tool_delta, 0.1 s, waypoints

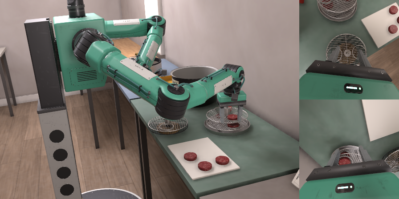R 301 585 1288, -1 100 7, -100 0 -7, 63. L 37 565 1426, 53 82 -21, -38 1 -92, 60. Base. Camera 677, -3 34 94, 100 8 0

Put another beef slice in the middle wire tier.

R562529508500498499500 L500499500500501500500 B501500499
